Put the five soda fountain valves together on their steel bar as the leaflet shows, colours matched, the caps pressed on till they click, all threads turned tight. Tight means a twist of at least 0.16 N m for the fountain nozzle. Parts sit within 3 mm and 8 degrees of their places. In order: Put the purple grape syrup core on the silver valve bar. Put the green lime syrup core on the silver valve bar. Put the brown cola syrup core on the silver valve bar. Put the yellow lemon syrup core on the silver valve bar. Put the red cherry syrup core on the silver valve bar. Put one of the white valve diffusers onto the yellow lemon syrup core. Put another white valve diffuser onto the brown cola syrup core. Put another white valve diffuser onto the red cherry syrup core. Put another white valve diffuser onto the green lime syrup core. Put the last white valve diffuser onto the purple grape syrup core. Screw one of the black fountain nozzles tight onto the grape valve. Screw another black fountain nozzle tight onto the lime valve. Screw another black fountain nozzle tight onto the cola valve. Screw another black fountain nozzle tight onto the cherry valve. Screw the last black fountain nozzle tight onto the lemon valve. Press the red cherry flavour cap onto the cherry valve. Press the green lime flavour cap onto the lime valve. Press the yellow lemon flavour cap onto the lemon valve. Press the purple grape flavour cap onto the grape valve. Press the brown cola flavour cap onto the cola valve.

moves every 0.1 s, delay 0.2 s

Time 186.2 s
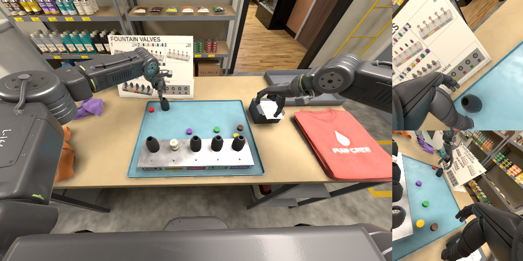C553 R564588342500600500443500582066t512500604i520578606m506578605r492534556l482533550e624539264 L460607386501598482502482402065t513500604i520422606m505422605r492466556l482467550e419548307 E499553

L498531499t500495500m500505500
L499532499i500499500m500501500
L499526499t500491500i500504500m500504500r500500499l500500499
L499517499t500499500i500501500m500501500r500501500l501500500
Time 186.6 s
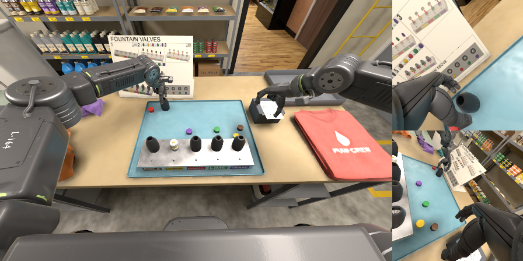C553 R564588342500600500443500582066t512500604i520578606m506578605r492534556l482533550e624539264 L460616386501598482502482402055t513494604i520426606m505427605r492466556l482467550e420553307 E499553

Lt500496500i500501500m500503500r500500499l501500500
Lt500504500i500501500m500499500r500500501l500500501
Lt500503500
Lm500499500
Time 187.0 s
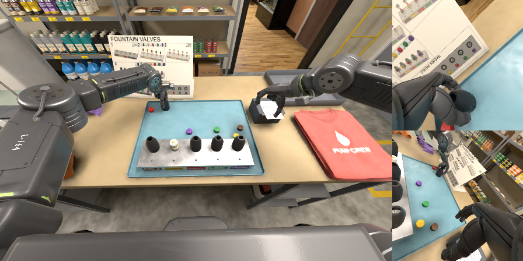C553 R564588342500600500443500582066t512500604i520578606m506578605r492534556l482533550e624539264 L460620386501598482502482402049t513490604i520428606m505429605r492466555l482467550e421556307 E499553

hold
Lt500497500i500502500m500503500r500500499
Lt500495500i500504500m500505500
L499500498500499500500t500495500m500505500
Lt500495500i500504500m500505500
L500499499500500500500t500496500i500505500m500504500
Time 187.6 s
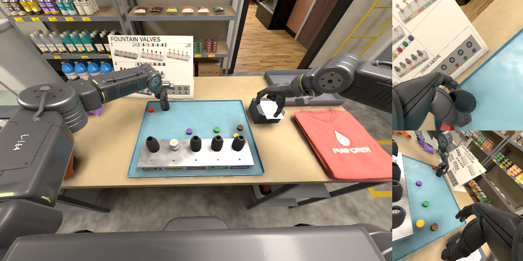C553 R564588342500600500443500582066t512500604i520578606m506578605r492534556l482533550e624539264 L460620386501598482502482402045t513489604i520431606m505432605r492466555l482467550e421556307 E499553

L500499499t500499500i500501500m500501500
L500498499t500494499i500502499m500503499r500500499l500500499
L499494499t501488498i500504499m500505498r500500497l501500498
L499487499t501485497i499507499m500507498
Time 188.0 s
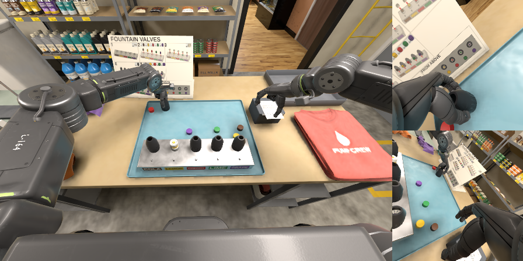C553 R564588342500600500443500582066t512500604i520578606m506578605r492534556l482533550e624539264 L460620386501598482502482402041t513487605i520434606m505435605r492466555l482467550e421556307 E499553

L499475498l501500498e498484500
L500463497500499500500t501486497i499509499m500508498r500500498l500500498
L501450490500496500500t501486498r500500498l500500498
L505444480500492500500r500500498l500500498
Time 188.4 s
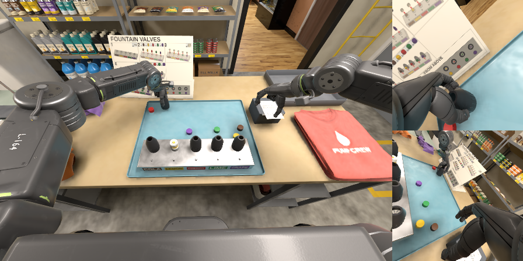C553 R564588342500600500443500582066t512500604i520578606m506578605r492534556l482533550e624539264 L460615386501598482502482402037t513485604i520434605m505435605r492466553l483467548e420551307 E499553

L510452463500483500500
L515466448500476500500t501485497m500507499r500500498l500499498e485467489
L518482437500471500500e493458489
L519492432499469500500e505449490
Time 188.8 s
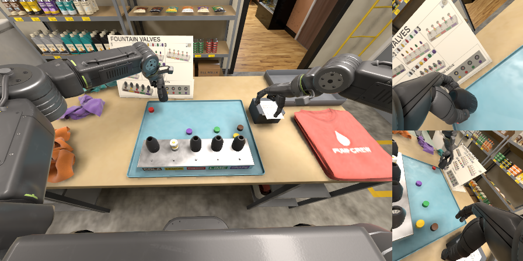C553 R564588342500600500443500582066t512500604i520578606m506578605r492534556l482533550e624539264 L462598378503599483515483403036t513485604i520435605m505437605r492467550l482467546e414540304 E499553

L519498430498467500500t500487497r500499499l500499498e518444491
L519500430498467500500t500488498i499507499m500506498e529442491
L518500430498467501500r500499499e539443490
L517500430499467501500t501488498e541452490
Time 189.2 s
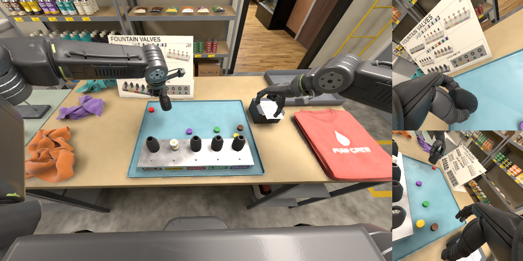C553 R564588342500600499443500582066t512500604i520578606m506578605r492534556l482533550e624539264 L470595355510599486550483415036t513485604i520435605m505437605r492466548l482466543e418521300 E499553

L516500434499469501500r499499499e542460489
L515501441499472501500e536472492
L511502453498478500500e528484496
R499499499 L508503466498484500500t501486498m500506499r500499499
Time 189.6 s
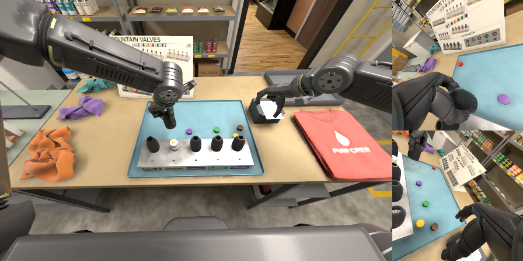C553 R564588342500600499443500582066t512500604i520578606m506578605r492534556l482533550e624539264 L476595331514599491578483440036t513485604i520435605m505437605r492465547l482465543e431506296 E499553

L505504479499490500500
L503503488
L501502494499498500500
Lt501488498m500506499
